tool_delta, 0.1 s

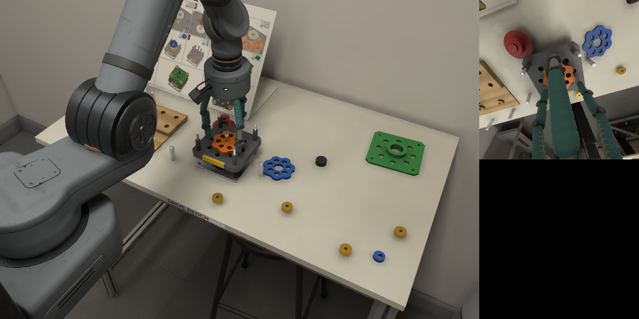R -24 697 820, 1 100 0, 100 -1 -7, 85. Base. Camera 781, 0 69 73, 100 0 0

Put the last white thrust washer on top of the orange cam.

R510487462499501502500
